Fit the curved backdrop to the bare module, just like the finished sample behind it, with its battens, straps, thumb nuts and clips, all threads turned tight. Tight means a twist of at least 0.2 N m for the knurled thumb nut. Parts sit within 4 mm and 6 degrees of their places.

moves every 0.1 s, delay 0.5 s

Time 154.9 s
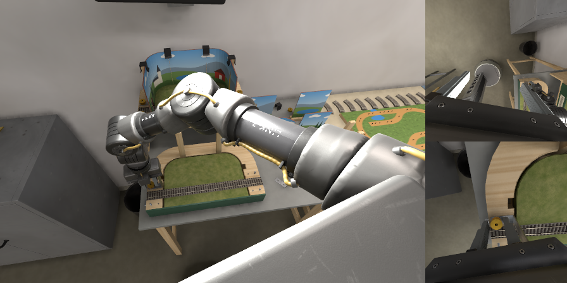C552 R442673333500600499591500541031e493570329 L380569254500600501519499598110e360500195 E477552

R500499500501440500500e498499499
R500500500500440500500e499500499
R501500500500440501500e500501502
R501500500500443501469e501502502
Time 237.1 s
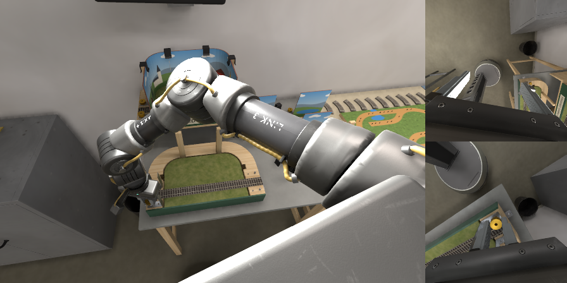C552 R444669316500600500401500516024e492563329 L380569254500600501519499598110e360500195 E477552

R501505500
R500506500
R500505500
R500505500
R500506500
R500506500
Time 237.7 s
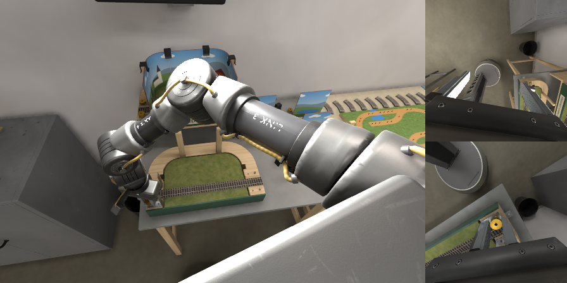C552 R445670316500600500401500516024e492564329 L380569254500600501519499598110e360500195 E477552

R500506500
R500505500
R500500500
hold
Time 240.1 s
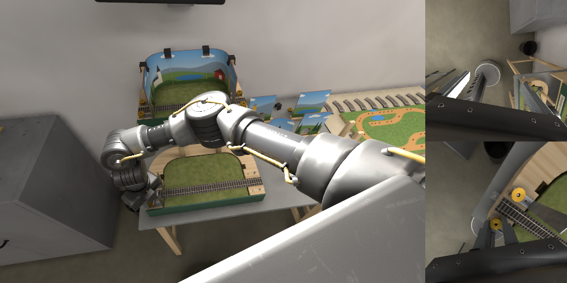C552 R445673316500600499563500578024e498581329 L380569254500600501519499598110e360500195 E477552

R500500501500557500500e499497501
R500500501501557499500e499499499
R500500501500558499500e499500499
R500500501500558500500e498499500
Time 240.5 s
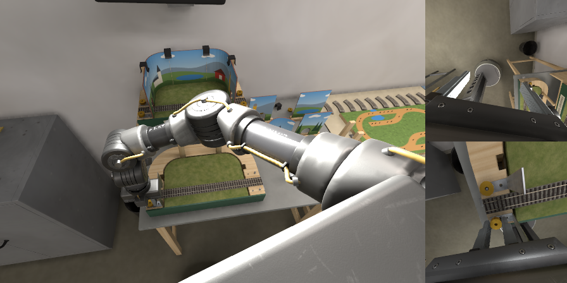C552 R445673315500600499600500506024e499581330 L380569254500600501519499598110e360500195 E477552

R501500501500557500500e499501500
R501500501500557500500e501500501
R501500501500557500500e500498501
R501500501500558499500e499500499
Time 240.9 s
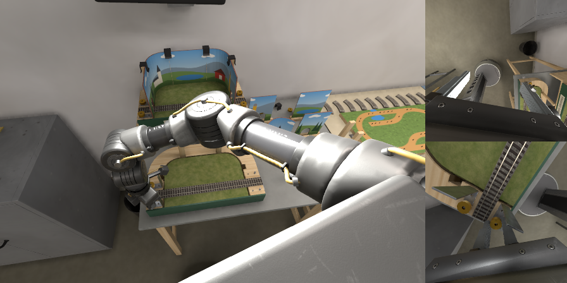C552 R444673315500600500571500430024e499581329 L380569254500600501519499598110e360500195 E477552

R501500501500558499500
R501500500500554500500
R501500500500534500500
R501500500500513500500
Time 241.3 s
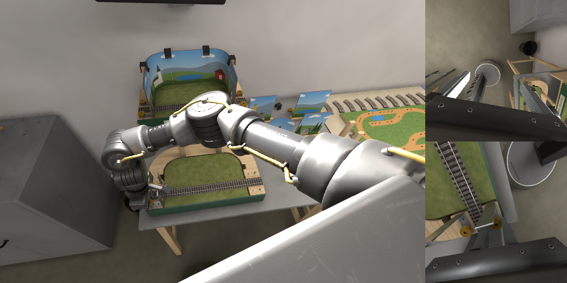C552 R445673316500600500497500400024e499582329 L380569254500600501519499598110e360500195 E477552

hold
R500500500500500500500
hold
hold
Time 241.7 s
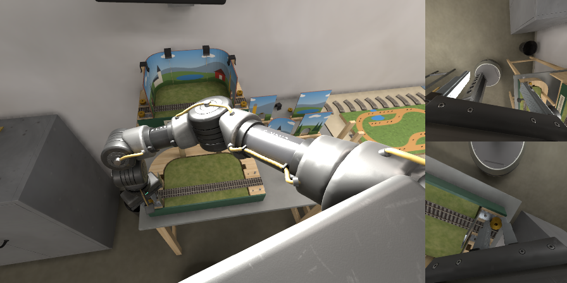C552 R445673316500600500427500431024e500584329 L381569254500600501519499598110e360500195 E477552

R501500500500500500510
R501500500500500500507
hold
hold
R500500500500496500500
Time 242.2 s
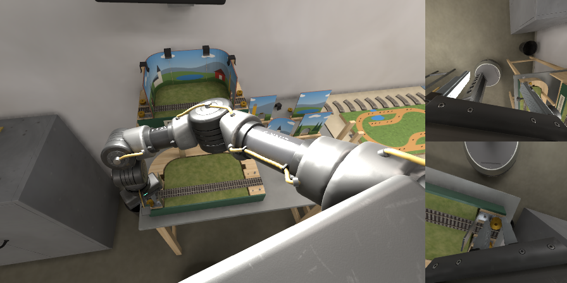C552 R445673316500600500424500435024e500585329 L380569254500600501519499598110e360500195 E477552

R500500500500476500500e497491502
R499500500500454500500
R500500500500442500500
R500500500500439500500
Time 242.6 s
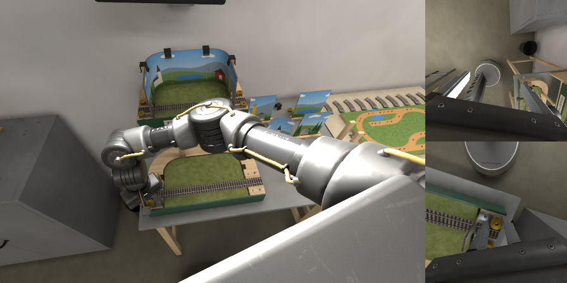C552 R445673316500600500424500435031e500585329 L380569254500600501519499598110e360500195 E477552

R501499500500440500500e494483502
R501499500499440500500
R500499500499439500500
R500500500500440501500
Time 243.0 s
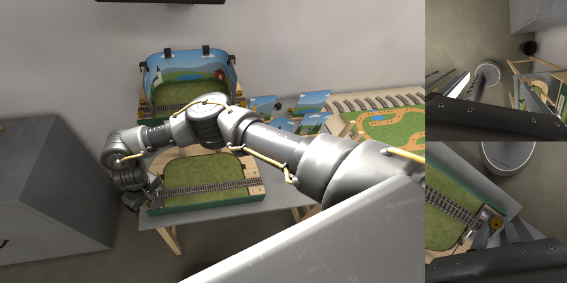C552 R444673316500600500459500409031e499582329 L380569254500600501519499598110e360500195 E477552

R500500500500440501500e497490500
R501500500500440500500e498497499
R500500500500440500500e499500499
R500500500500440501500e502501501
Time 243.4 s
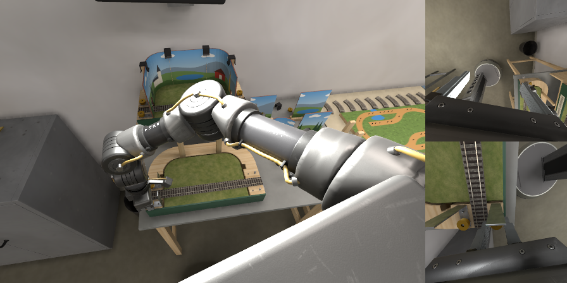C552 R445673316500600499544499410031e496575330 L380569254500600501519499598110e360500195 E477552

R500499500500440501500e501501501
R501500500500440500500e501499500
R500500500500440500500e499500499
R500500500500440501500e499502500
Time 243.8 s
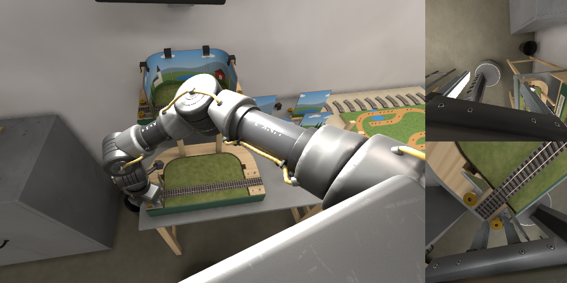C552 R445673316500600500597500476031e495572329 L380569254500600501519499598110e360500195 E477552

R500500499500440501500e501499501
R501500500500439501500e500499501
R500499500500439500500e499500499
R500500500500441500500e499500499
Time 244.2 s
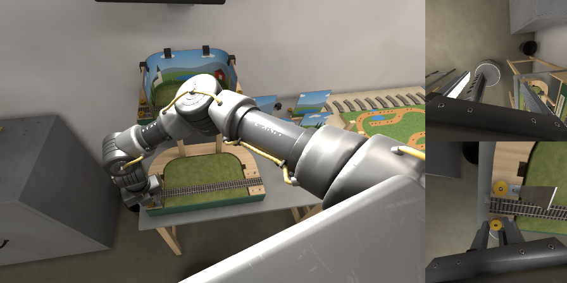C552 R445673316500600499581500559031e495572329 L380569254500600501519499598110e360500195 E477552

R500500500500440500500e499501499
R500500500500440501500e501499501
R500500500500439501500e501499501
R501500500500443500469e501502500
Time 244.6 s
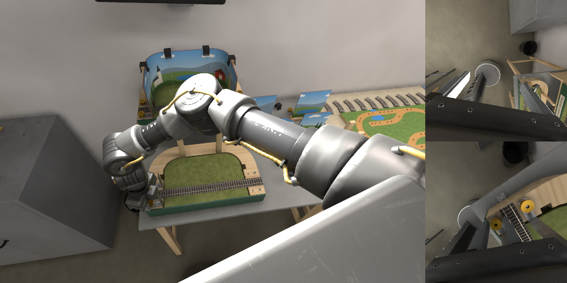C552 R445673316500600500507500600031e495572330 L380569254500600501519499598110e360500195 E477552

R501500500500464500500
hold
R500500500500498500500
R500500500500504500500
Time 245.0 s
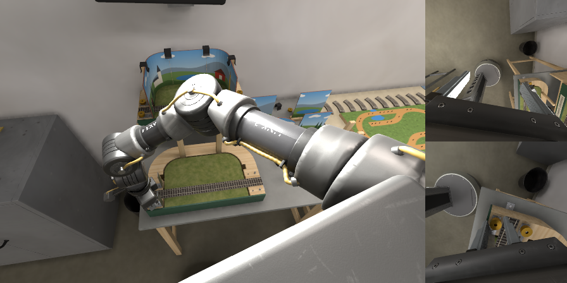C552 R445674316500600500428500570031e495572329 L380570254500600501519499598110e360500195 E477552

R500500500500524500500
R500500500500545500500
R500500500500556500500
R500500500500559500500
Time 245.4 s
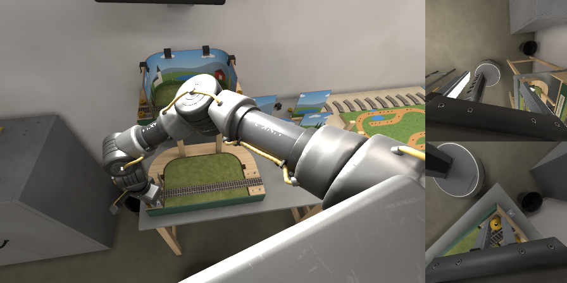C552 R445674316500600500406500533023e495572329 L380570254500600501519499598110e360500195 E477552

R500500500500559500500
R500500500500559500500
R500500501500558500500e502507499
R500500501500559500500e499500500
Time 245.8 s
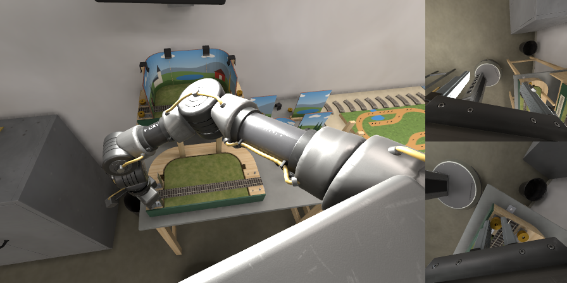C552 R445674315500600500428500569023e496575330 L380570254500600501519499598110e360500195 E477552

R500500501500558499500e498498499
R500500501499559499500e499501499
R500500501500559500500e500499500
R500500501500558500500e499500500
